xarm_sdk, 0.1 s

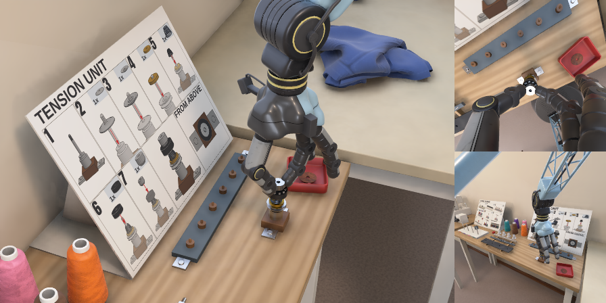R 614 -79 97, 0 -1 -100, -66 -75 0, 15, tips 0 -20 175, 30 95 176, 0 19 177, -30 95 176. Camera 532 808 778, 15 -80 -58, -98 -20 2
arm.set_servo_cartesian([613.7, -78.6, 97.0, 179.9, -0.4, -41.5])
arm.set_gripper_position(84)
arm.move_thumb(0.0, -19.9, 175.1)
arm.move_index(30.3, 94.9, 175.9)
arm.move_middle(0.0, 18.6, 177.4)
arm.move_ring(-30.3, 94.6, 176.4)

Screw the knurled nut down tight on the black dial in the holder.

arm.set_servo_cartesian([615.2, -78.9, 97.5, 180.1, -0.4, -65.5])
arm.set_gripper_position(4)
arm.move_thumb(0.0, -5.8, 169.2)
arm.move_index(30.3, 95.3, 175.8)
arm.move_middle(0.0, -4.1, 167.5)
arm.move_ring(-30.3, 95.0, 176.2)
